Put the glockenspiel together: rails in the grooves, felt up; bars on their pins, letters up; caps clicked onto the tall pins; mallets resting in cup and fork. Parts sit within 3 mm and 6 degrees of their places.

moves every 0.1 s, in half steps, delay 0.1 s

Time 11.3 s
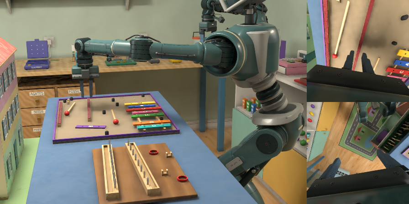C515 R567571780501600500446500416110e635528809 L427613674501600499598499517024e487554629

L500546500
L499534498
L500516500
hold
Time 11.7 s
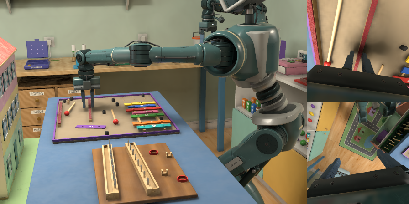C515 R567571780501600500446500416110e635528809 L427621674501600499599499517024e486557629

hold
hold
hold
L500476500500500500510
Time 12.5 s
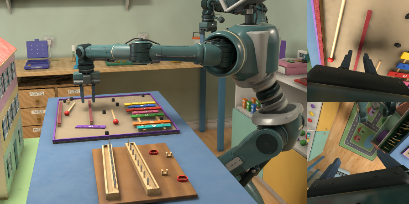C515 R567571781501600500446500416110e635528809 L427609674501600500599499517034e487551628

L496392472500474500500
L490416448500472500500
L486446431500474500500e513474472
L485474427500480500500
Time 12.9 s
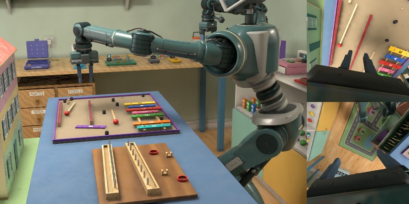C515 R567571781501600500446500416110e635528809 L426590668500600500595500532034e488545627

L486490437500486500500
L490498453
L493500467500498500500
L496500482
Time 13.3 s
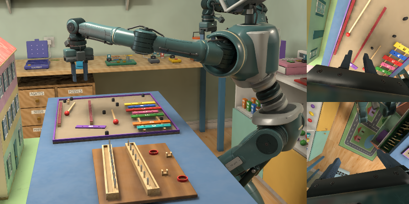C515 R567571780501600500446500416110e635529809 L423587653500600500591500542034e490543621

hold
L500500500
hold
B500500499
B500501490
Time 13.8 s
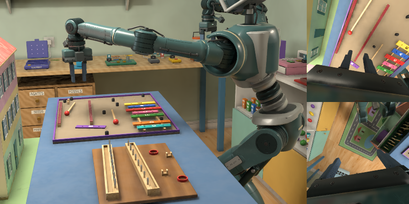C515 R567571780501600500446500416110e635528809 L423587652500600500591500542034e490543620

B500504473
B500506455
B500507443
B500507439
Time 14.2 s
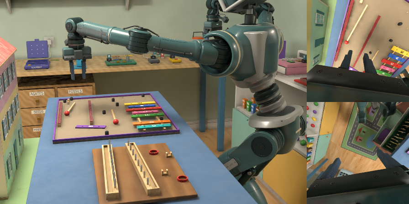C515 R577571782501600500436500423110e648529803 L419587672500600500595500531034e482543633

B500507443
B499506453
B499504469
B500501487
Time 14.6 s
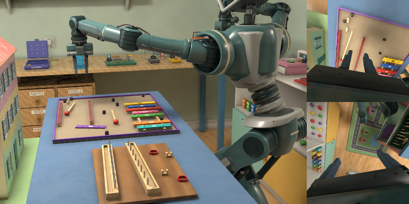C515 R591571783500600500426500433110e664529793 L418587696500600500598500518034e475543648

hold
hold
hold
hold
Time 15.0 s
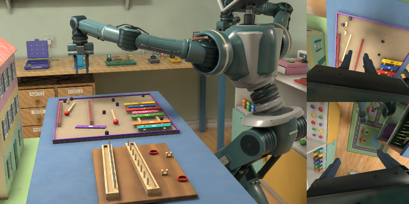C515 R591571783500600500426500433110e664529793 L418587697500600500598500517034e475543649

hold
L498512494
L498522488500498500500
L499518490
hold
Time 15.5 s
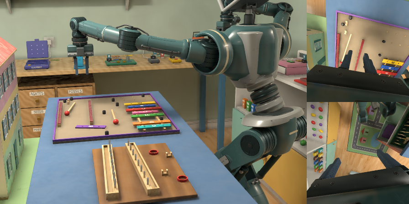C515 R591571783501600500426500433110e664529793 L418590695500600500598500518034e475545647

hold
L500500500
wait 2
L505498477
L510496450
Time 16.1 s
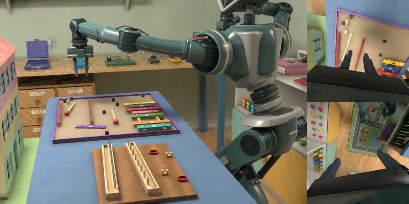C515 R591571783501600500426500433110e664528793 L418590694500600500598500518034e475545645

L514492419
L517490403
L517492397
L517494403
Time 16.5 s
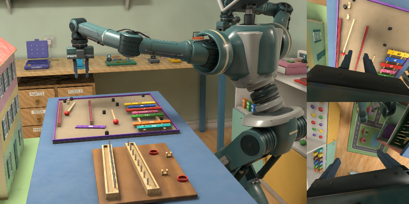C515 R591571783501600500426500433110e664529793 L421588677500600500598500518034e477547631

L515498416
L512502432
L508510455
L504516475
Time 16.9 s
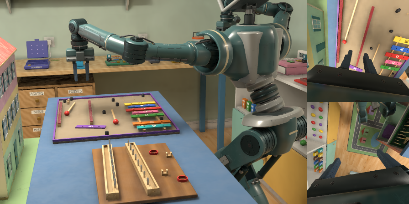C515 R591571783501600500426500433110e664529793 L424588659500600500598500518034e483551615

L503512490
L501506497
hold
hold
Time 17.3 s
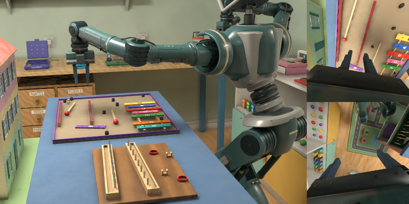C515 R591571783501600500426500433110e664529793 L425590658500600500598500518034e483552614

hold
L506520506500500500490
L512544511
L518566515
L521578518
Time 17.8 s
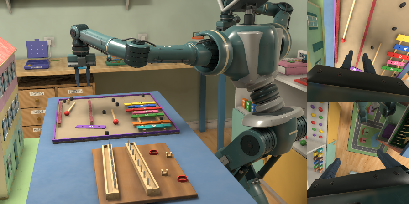C515 R591571783501600500426500433110e664529793 L426594659500600500598500518025e484554613

L520582516497500499500
L515578514
L509568507
L503556503
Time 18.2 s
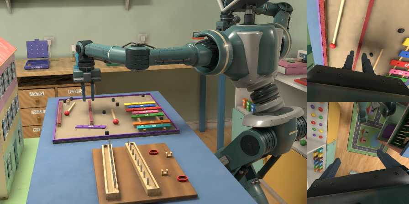C515 R591571783501600500426500433110e664528793 L430611663501600498598500518024e484557611

L500542500
L500530500
L500516500
hold
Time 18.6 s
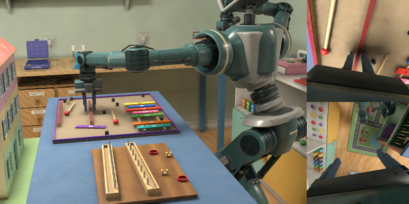C515 R591571783501600500426500433110e664528793 L431622663501600499598500518024e484558612

hold
hold
hold
L500498500500500500476
hold
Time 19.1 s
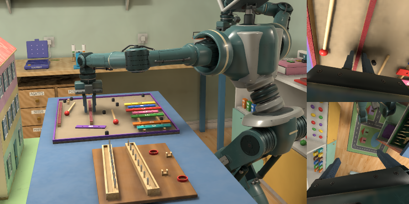C515 R591571783501600500426500433110e664529793 L431622663501600499598500518022e484558612

L500500500
hold
hold
hold
L500486500
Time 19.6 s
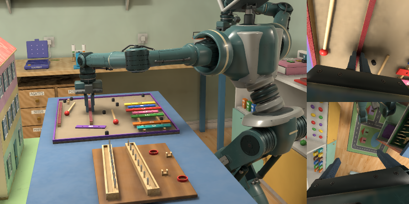C515 R591571783501600500426500433110e664528793 L431622663501600499598500518011e484558612

L500462500
L505432490
L512410473
L523414443
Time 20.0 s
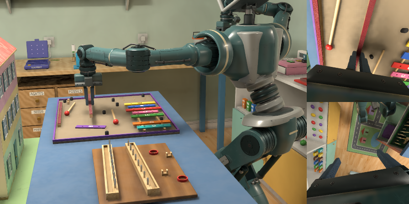C515 R591571783501600500426500433110e664528793 L432609660500600499598500518011e486557609

L537440411
L548470388e563536427
L549490379e572550428
L551502378501498497500e578546432
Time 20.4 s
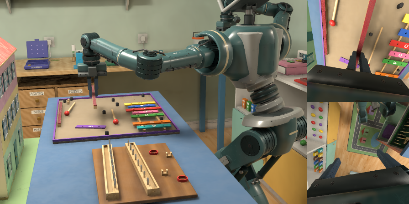C515 R591571783501600500426500433110e664529793 L439600642500600499598500518011e494561598

L551504380e582522437
L550504377e589496439
L548500377498498501500e593472444
Re500500500 L548500377e597454451
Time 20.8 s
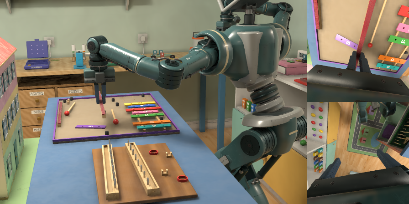C515 R591571783501600500426500433110e664528793 L452600612501600499598500520011e517565582

Re502500499 L551500378500498500500e594444461
L549498379500498500500e584460473
L548498377
L548502377500498500500
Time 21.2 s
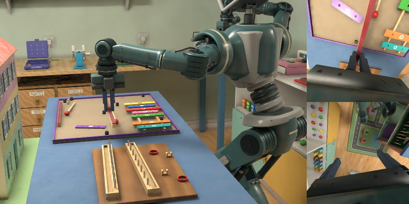C515 R591571783500600500426500433110e664528793 L462600586500600500598500521011e536556575

L551504378e556502491
L551502378498498501500e547504494
L551502378498498501500e539500497
L551500378500498500500e527496499
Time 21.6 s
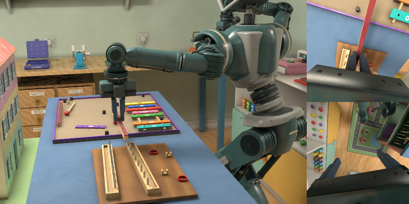C515 R591571783501600500426500433110e664529793 L473600560500600500597500522011e546556574

L549500379500498500500e513494500
L546500382498498501500e500496500
L544502389
L539508406
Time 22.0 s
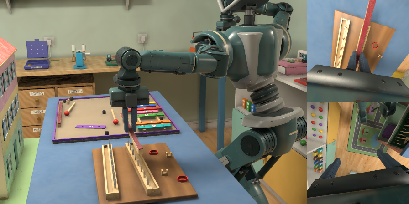C515 R591571783501600500426500433110e664529793 L483600537500600500597500524011e548556574

L530512424
L519518445
L510524467
L504522486
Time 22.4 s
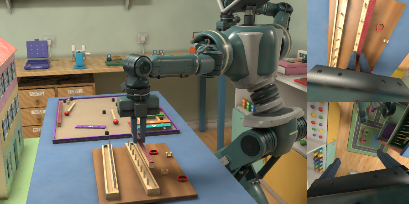C515 R591571783500600500426500433110e664529793 L489603522500600500597500524011e543555574

hold
L500502500
hold
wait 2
L502516506501498508500
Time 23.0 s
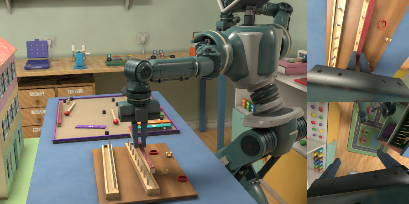C515 R591571783501600500426500433110e664529793 L489605521500600500597500524011e542557574

L503534509502498516500
L505536507502500516500
L502530506501500510500
L499520504
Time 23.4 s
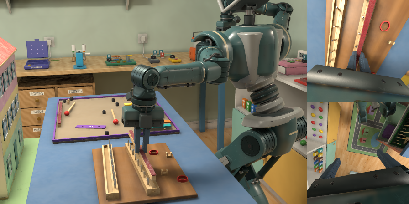C515 R591571783501600500426500433110e664529793 L490610523492600500597508524011e549561574

L501512502
L500506500
L500504500
L502504499
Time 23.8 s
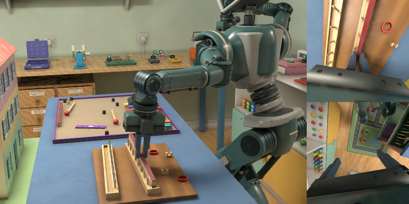C515 R591571783501600500426500433110e664529793 L490614523490600500597510524011e551563574

hold
L504504499502500499500
L504504499503500497500
L501504497504500492500
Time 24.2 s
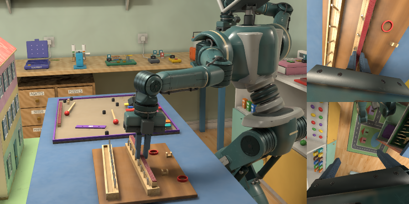C515 R591571783501600500426500433110e664529793 L490614523490600500597509524011e551563574

L500504494502498489500
L500504494502500487500
L501504496500500489500
L499504498498500494500
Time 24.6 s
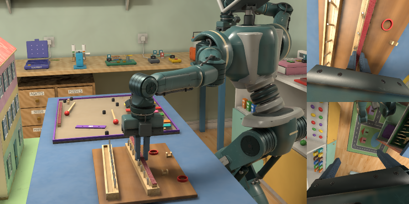C515 R591571783501600500426500433110e664529793 L490615522498600502597502524011e545562574

L499506498497500497500
L500506500497500499500
L499506503498500501500
L499504503498500501500
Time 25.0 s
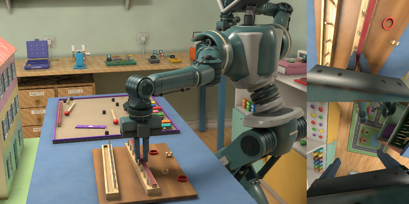C515 R591571783501600500426500433110e664529793 L490616522501600501597499524011e543562574

L499504503498500501500
hold
hold
hold
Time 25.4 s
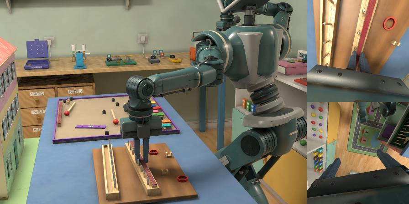C515 R591571783501600500426500433110e664529793 L490617522500600499597500524011e545562574

L499500503500500500511
hold
hold
hold
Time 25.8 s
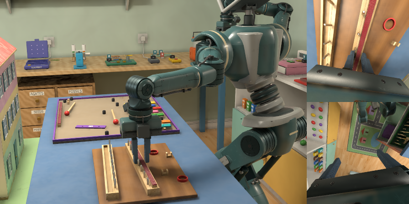C515 R591571783501600500426500433110e664529793 L490617522500600499597500524022e545562574

L501488497
L499464498
L499434503e497472499
L494408506e494460502
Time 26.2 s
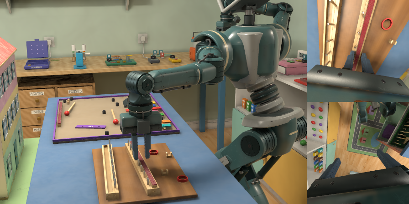C515 R591571783501600500426500433110e664529793 L490612522501600499597500524022e545561574

L482400521e490452501
L460408548502502499500e485456505
L438434571e479468505
L427468587e476488504
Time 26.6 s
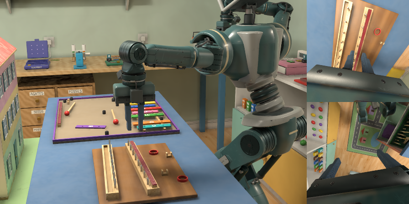C515 R591571783500600500426500433110e664528793 L484592529501600499597500524022e543551574

L419490594500502500500e470496504
L417498597e464502506
L417500597e452502508
L419500596e447502512
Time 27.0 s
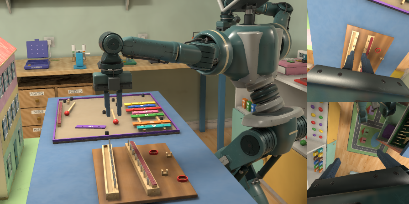C515 R591571783501600500426500433110e664528793 L467590549501600499597500523022e537550576

L419500596503502501500e440498517
L417500597e431502522
L417498595500502500500e430502529
L419498594500502500500e427504534
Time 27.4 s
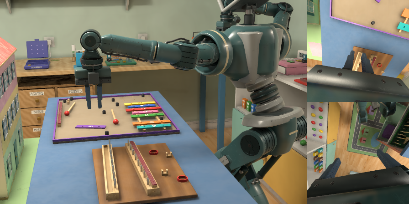C515 R591571783501600500426500433110e664528793 L449590570500600500598500522022e524550579

L419500596e425510541
L419500596501502502500e417514548
L419500594
L419498594
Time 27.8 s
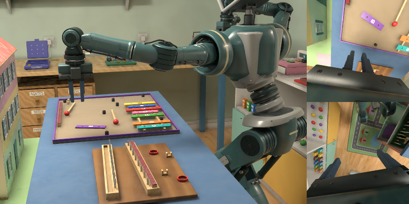C515 R591571783501600500426500433110e664529793 L431590590500600500598500521022e507552588

L424502590500502500500
L430502584
L438502572
L447500561
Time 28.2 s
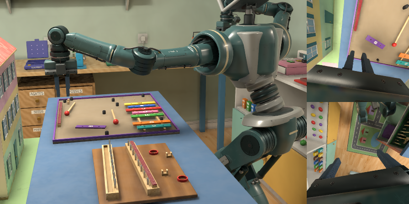C515 R591571783501600500426500433110e664528793 L415590609500600500598500520022e488558605

L459498546
L471498533
L483500519
L492500507
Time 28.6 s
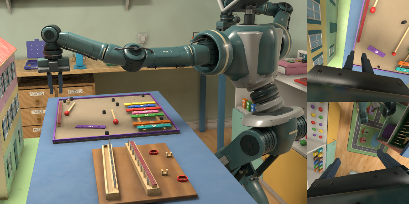C515 R591571783501600500426500433110e664528793 L408590618500600500598500520022e479558621

hold
hold
hold
B503498500
B513492500
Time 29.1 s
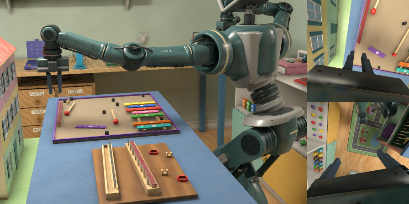C515 R591571783501600500426500433110e664528793 L407590619500600500598500520022e479557623

B527484500
B539476499
B546472499
B547472499
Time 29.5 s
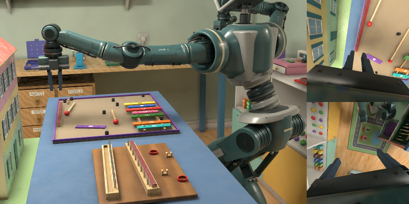C515 R588571801500600500425500433110e661528811 L404590637500600500598500520022e475557640

B542475499
B532480499
B519488499
hold
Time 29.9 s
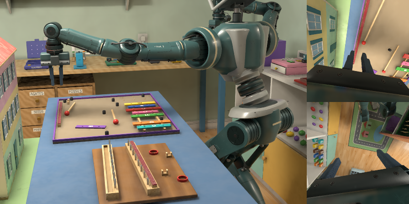C515 R585572818501600500425500434110e658528827 L400589654500600499598500519022e472557658

hold
hold
hold
hold
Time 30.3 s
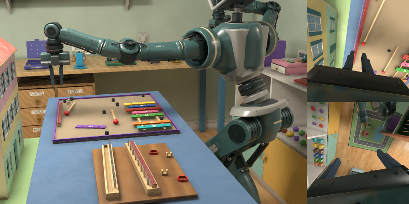C515 R585571817501600500425500434110e658528827 L400590653500600500598500519022e472557657

hold
L499512503500500500518
L496522508
L498518505
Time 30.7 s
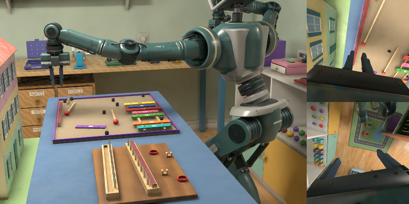C515 R585571817501600500425500434110e658528827 L400592654500600500598500519031e472558657

hold
hold
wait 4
L499500498
hold
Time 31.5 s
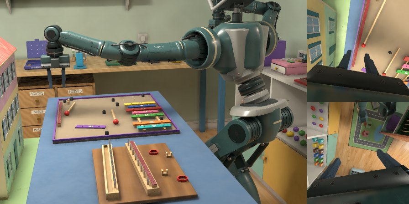C515 R585571817501600500425500434110e658528827 L400593654500600500598500519040e472558657

hold
hold
L499518509500500500484
L497540520
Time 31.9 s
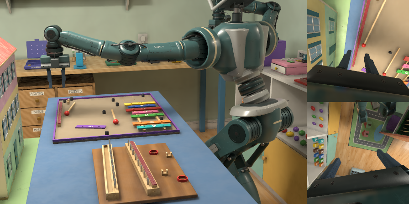C515 R585571817500600500425500434110e658528827 L400594655500600500598500519038e472559657

L495560527499500498500
L494568532
L495570529499498498500
L497568520
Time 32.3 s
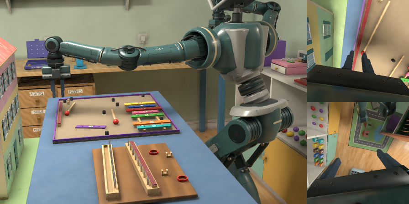C515 R585571817501600500425500434110e658528827 L399608661501600499598499520024e472565657

L498562511
L499552503
L500538500
L500526500
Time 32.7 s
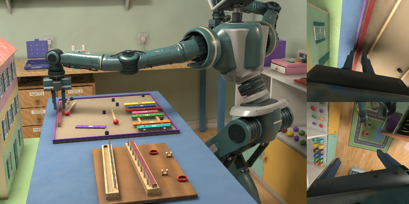C515 R585571817501600500425500434110e658528827 L399619662501600499598499520024e473568657

L500514500
hold
hold
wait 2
L500500500500502500476
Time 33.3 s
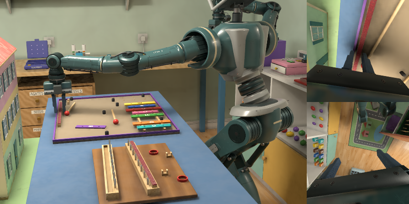C515 R585571817501600500425500434110e658528827 L399622662501600499598499520024e473569657

hold
hold
hold
hold
